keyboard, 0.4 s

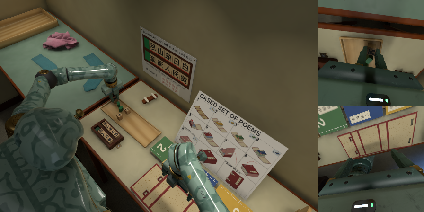R 69 779 290, -1 100 -1, 68 0 -73, 110. L -249 956 854, 0 100 -1, 79 1 61, 23. Base. Camera 994, 1 77 64, 100 -1 0

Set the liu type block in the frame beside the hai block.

L> r37 x9
